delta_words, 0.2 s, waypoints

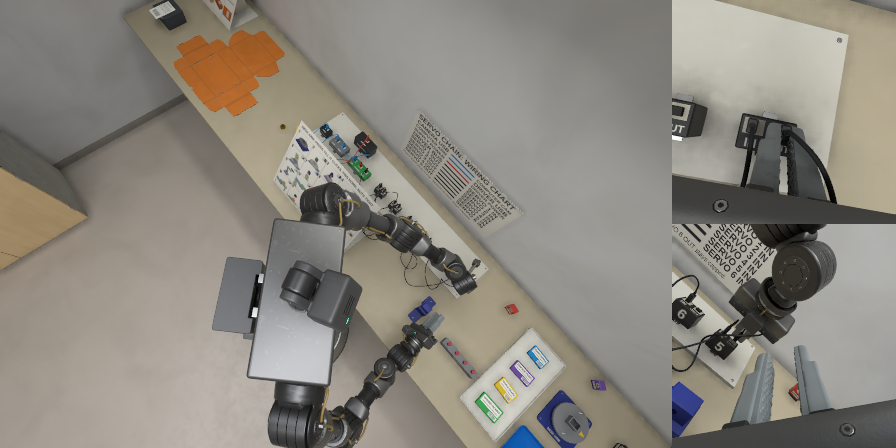R 463 1314 92, 73 0 68, 36 -85 -38, 20. L 623 1428 271, 37 88 29, 62 0 -78, 8. Base. Camera 2284, 6 94 32, 100 -6 0

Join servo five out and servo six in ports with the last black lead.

R right 0 tipaway 0 L down 6 tipaway 0 close 8 B501500500
